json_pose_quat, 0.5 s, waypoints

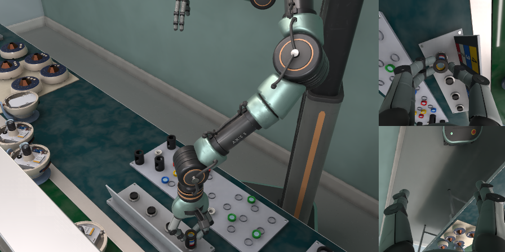R 432 -237 266, 0 0 -100, 0 100 0, 126, tips 0 -75 146, 12 74 147, -12 74 147. L 204 601 56, 0 0 -100, 80 59 0, 22, tips 0 20 145, 12 -20 146, -12 -19 146. Base. Camera 61 1229 893, 18 -77 -61, -97 -23 1
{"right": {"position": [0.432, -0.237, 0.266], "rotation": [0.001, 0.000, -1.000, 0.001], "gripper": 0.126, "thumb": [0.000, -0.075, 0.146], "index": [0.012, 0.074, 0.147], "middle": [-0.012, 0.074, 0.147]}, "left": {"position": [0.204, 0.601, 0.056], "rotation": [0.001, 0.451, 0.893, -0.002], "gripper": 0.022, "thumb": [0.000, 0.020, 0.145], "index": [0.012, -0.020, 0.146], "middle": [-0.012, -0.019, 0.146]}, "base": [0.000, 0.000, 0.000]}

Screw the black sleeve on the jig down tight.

{"right": {"position": [0.433, -0.237, 0.266], "rotation": [0.000, 0.000, -1.000, 0.001]}, "left": {"rotation": [0.002, 0.410, 0.912, -0.002], "gripper": 0.021, "thumb": [0.000, 0.021, 0.145], "index": [0.012, -0.021, 0.146], "middle": [-0.012, -0.020, 0.146]}}
